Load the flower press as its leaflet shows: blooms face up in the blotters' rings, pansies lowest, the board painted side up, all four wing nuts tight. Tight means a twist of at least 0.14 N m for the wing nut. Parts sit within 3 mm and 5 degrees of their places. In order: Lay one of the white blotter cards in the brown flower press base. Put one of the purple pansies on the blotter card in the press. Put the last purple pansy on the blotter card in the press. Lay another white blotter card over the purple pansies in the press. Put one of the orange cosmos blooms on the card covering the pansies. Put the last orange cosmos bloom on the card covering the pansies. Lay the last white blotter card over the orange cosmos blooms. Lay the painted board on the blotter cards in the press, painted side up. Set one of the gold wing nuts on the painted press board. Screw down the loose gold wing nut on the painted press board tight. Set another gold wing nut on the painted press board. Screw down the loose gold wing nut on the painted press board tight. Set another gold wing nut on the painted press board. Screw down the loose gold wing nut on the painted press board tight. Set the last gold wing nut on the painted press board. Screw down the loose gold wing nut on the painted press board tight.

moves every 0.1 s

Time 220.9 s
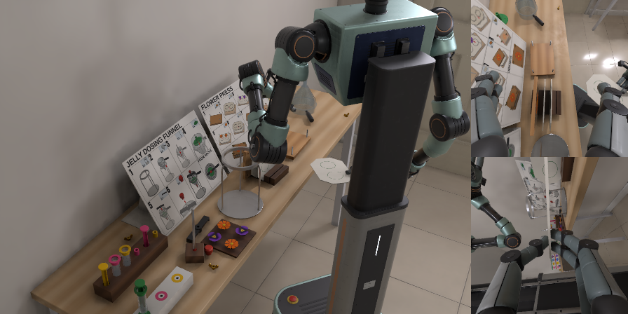C534 R614786642402502479503600492000t500493645i512507646m488507647e679717614 L544737686540578549581495442126t500585640i512417641m488417641e530721583

B503429501
B503432500
B503434500
B502439501
B502443501
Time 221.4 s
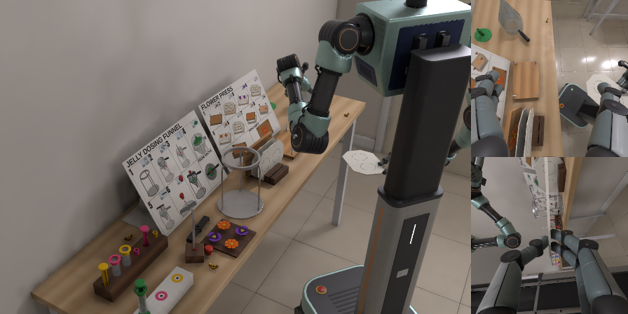C534 R647786656402501479503600492000t500493645i512507646m488507647e711717629 L576737700539578549581496442126t500585640i512417641m488417641e563721597

B502451501
B502461500
B501470500
B501480500
B500491500
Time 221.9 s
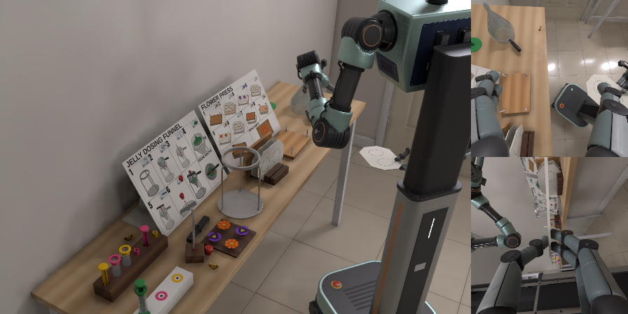C534 R663786663402501479503600492000t500493645i512507646m488507647e729717636 L592737707539578549581496442126t500585640i512417641m488417641e580721605

hold
hold
hold
hold
hold
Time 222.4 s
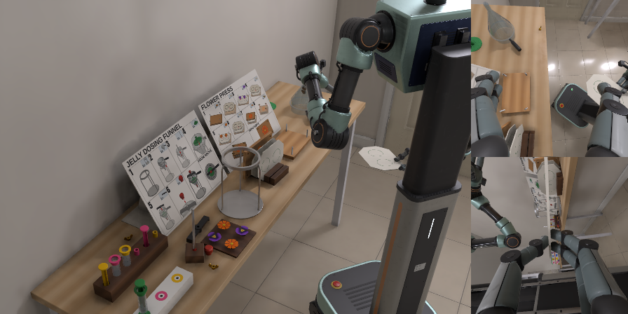C534 R661786662402502479503600492000t500493645i512507646m488507647e730717636 L591737706539578549581495442126t500585640i512417641m488417641e581721605

hold
hold
hold
R489499514502499500500 L496507510493493496500
R477498529504498499500 L492515522485486493500
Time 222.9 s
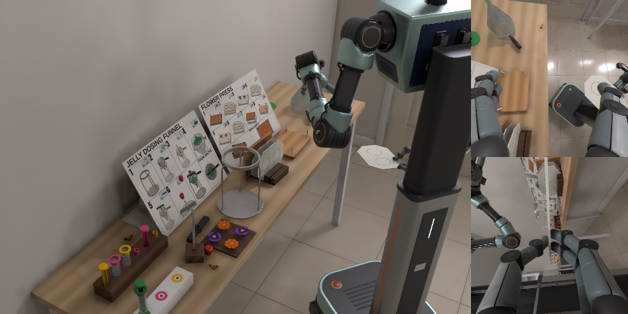C534 R659786666402502478503600494000t500493645i512507646m488507647e729718638 L590739708539579547585489448126t500585640i512417641m488417641e582722608

R469497542505498499500 L491520532480480491500
R465496548505497498500 L490523536477477491500
R464496550505497498500 L491523536476475492500
R463495548505498497500 L491521534476474494500
R464494546504498497500 L492521532477474496500
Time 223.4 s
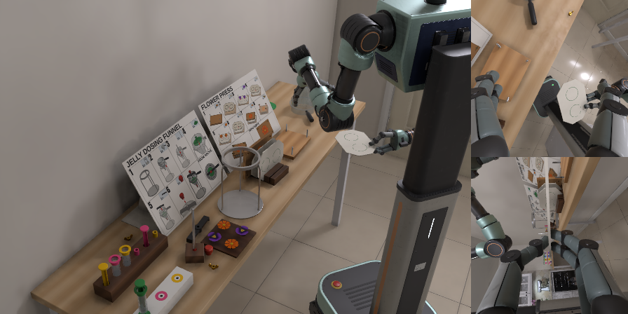C534 R640785691404508474507600503000t500493645i512507646m488507647e718724651 L585751727536589527593463499126t500585640i512417641m488417641e591724637

R464494545503498497500 L493522532477475498500
R465494544501498496500 L495524533478478500500
R467493542500498496500 L496525534480482503500
R467492544500498495500t500520489 L499527531483492505500
R466492544499498494500 L502526525488505507500
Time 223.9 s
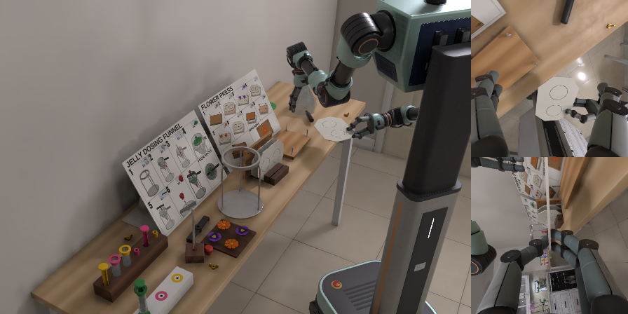C534 R622782715406515470514599504000t500493645i512507646m488507647e704725672 L583765744528596502589473537126t500585640i512417641m488417641e592714665

R465491545498499494500 L503517514494509505500
R463489546497500493500 L502507504
R466489541497500492500 L500501498500501501500
R471489535496501492500
R481492523497501495500
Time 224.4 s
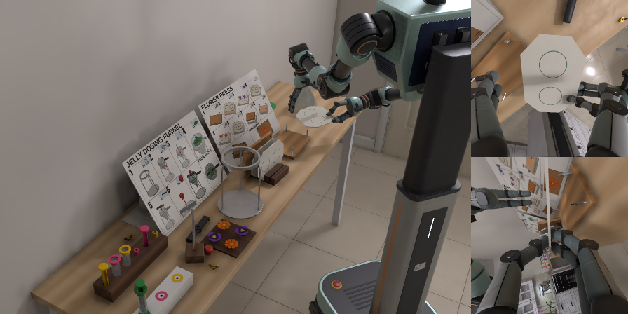C534 R604777737408524469526597498000t500493645i512507646m488507647e689718696 L583769746524597496592478531126t500585640i512417641m488417641e592710672

R493496509
hold
hold
hold
hold
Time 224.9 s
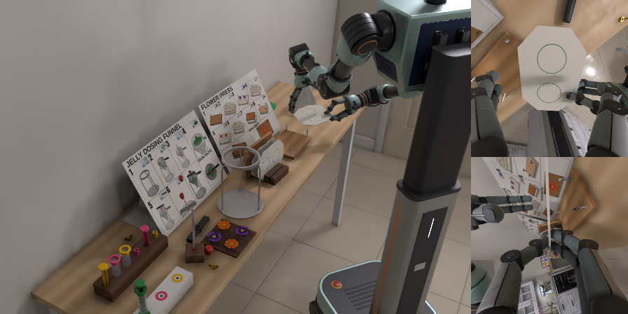C534 R604777738408525469527596497000t500493645i512507646m488507647e688716699 L584769746524597496592478531126t500585640i512417641m488417641e592710672

hold
hold
hold
hold
R501498498 L500498498
hold
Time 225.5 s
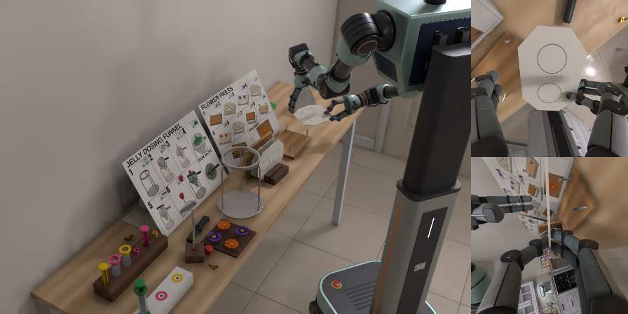C534 R604777738408525469527596497000t500493645i512507646m488507647e688716699 L583769746524597496592478531126t500585640i512417641m488417641e592710672

hold
L502506499500501501500
L505513499499502501500
L507518498499502501500
L507519499499501502500
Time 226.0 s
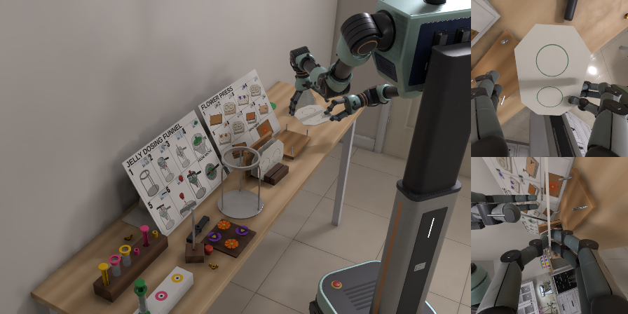C534 R604777738408525469527596497000t500493645i512507646m488507647e688716698 L584772746524597495593479530126t500585640i512417641m488417641e593710672

L506519498
L505515498
hold
L501502498
hold
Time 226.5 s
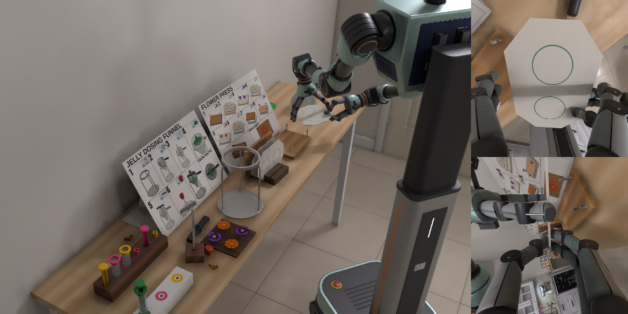C534 R604777738408525469527596497000t500493645i512507646m488507647e688716698 L586780746522597494594481530126t500585640i512417641m488417641e594709673

Lt500496503i500504503m500504503
Lt500488506i500512505m500512505
Lt500488505i500512505m500512505
Lt500489503i500511503m500511503
Lt500498500i500503501m500503501
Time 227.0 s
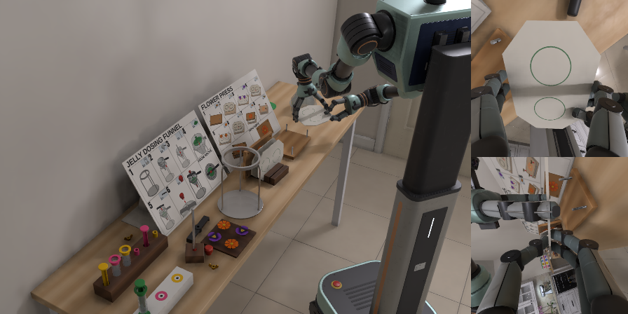C534 R604777738408525469527596497000t500493645i512507646m488507646e688716698 L586780745522597494594481530126t500574645i512428646m488429646e594709673

Lt500504499i500504502m500503502
Lt500500501i500506502m500505502
Lt500496502i500507502m500508502
Lt500495502i500506502
Lt500490504i500510501m500509501
hold
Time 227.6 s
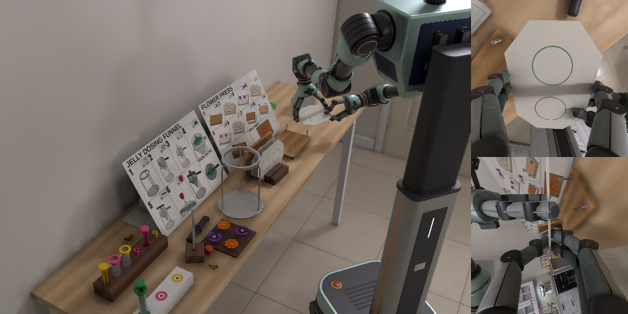C534 R604777738408525469527596497000t500493645i512507646m488507646e688716698 L586780745522597494594481529126t500576644i512432647m488432647e594709673

hold
hold
Rt500515493i500486493m500486494
Rt500505498i500495498m500495498
Rt500499500i500501500m500501500
Rt500498500i500502500m500502500
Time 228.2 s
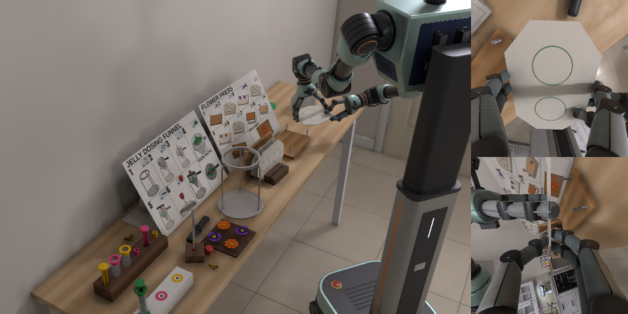C534 R604777738408525469527596497000t500491646i512509646m488508647e688716698 L586780745522597494594481529126t500576645i512432646m488433647e594709673

Rt500497500i500503500m500503500
Rt500496500i500504500m500504500
Rt500493500i500507500m500507500
hold
Ri500503500 Lt500492503
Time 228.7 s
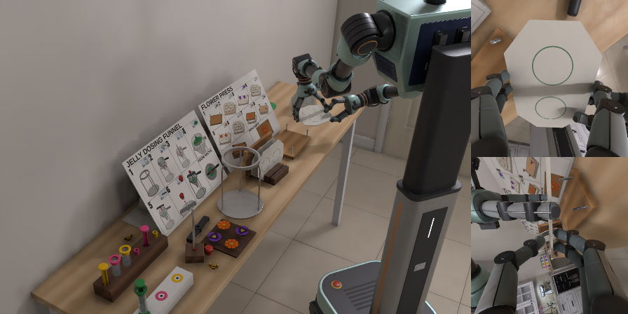C534 R604777738408525469527596497013t500485646i512515646m488514647e688716698 L586780745522597494594481530126t500576645i512432646m488433647e594709673

hold
R502498499
R509496502
R518495504
R523493506
R521493505500500500500 L500499500501501500500
